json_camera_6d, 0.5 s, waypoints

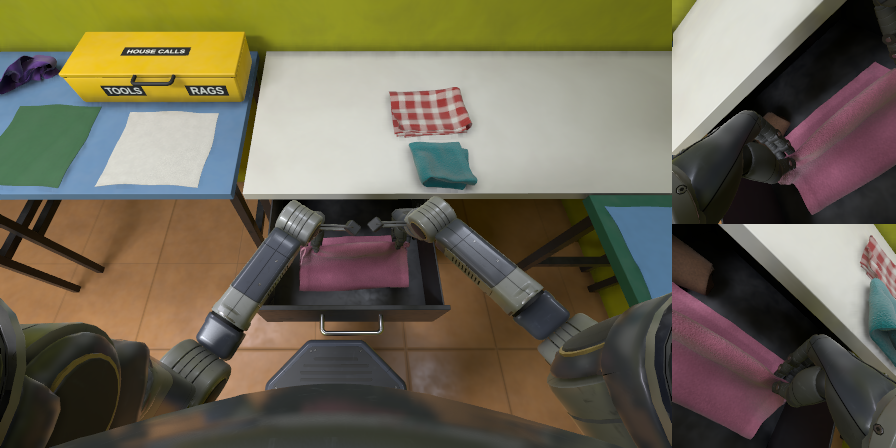R 163 46 807, 1 67 74, -5 -74 67, 2, tips 16 36 125, 21 53 126, 3 52 126, -13 47 122, -28 49 109. L -51 53 794, -1 67 74, -5 74 -67, 0, tips 16 -35 125, 22 -52 126, 5 -49 127, -13 -47 121, -27 -49 110. Base. Head 0 62. Camera 1445, 0 -47 -88
{"right": {"position": [0.163, 0.046, 0.807], "rotation": [-0.998, 0.048, -0.028, -0.054, -0.743, 0.667], "gripper": 0.002, "thumb": [0.016, 0.036, 0.125], "index": [0.021, 0.053, 0.126], "middle": [0.003, 0.052, 0.126], "ring": [-0.013, 0.047, 0.122], "little": [-0.028, 0.049, 0.109]}, "left": {"position": [-0.051, 0.053, 0.794], "rotation": [0.999, 0.045, -0.021, -0.047, 0.743, -0.667], "gripper": 0.000, "thumb": [0.016, -0.035, 0.125], "index": [0.022, -0.052, 0.126], "middle": [0.005, -0.049, 0.127], "ring": [-0.013, -0.047, 0.121], "little": [-0.027, -0.049, 0.110]}, "base": [0.000, 0.000, 0.000], "head": [-0.001, 1.083]}

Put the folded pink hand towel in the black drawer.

{"right": {"position": [0.163, 0.043, 0.816], "rotation": [-0.999, 0.047, -0.027, -0.053, -0.745, 0.665], "gripper": 0.000, "thumb": [0.020, 0.074, 0.105], "index": [0.019, 0.031, 0.116], "middle": [0.005, 0.040, 0.119], "ring": [-0.013, 0.048, 0.122], "little": [-0.028, 0.050, 0.109]}, "left": {"position": [-0.051, 0.051, 0.805], "rotation": [0.999, 0.044, -0.022, -0.048, 0.744, -0.666], "gripper": 0.000, "thumb": [0.020, -0.073, 0.107], "index": [0.019, -0.031, 0.116], "middle": [0.005, -0.037, 0.120], "ring": [-0.013, -0.047, 0.121], "little": [-0.027, -0.049, 0.110]}, "base": [0.000, 0.000, 0.000], "head": [-0.001, 1.081]}
